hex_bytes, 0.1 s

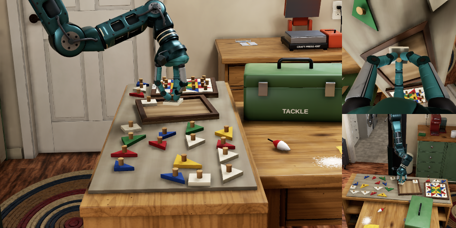R -9 426 1613, 0 100 -1, -67 1 74, 8, tips 0 -12 152, 10 6 152, -11 6 152. Base. Camera 1407, -1 29 96, 100 3 0

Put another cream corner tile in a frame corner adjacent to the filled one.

6F8864801804808754FFF800800800800800800800800800800800800
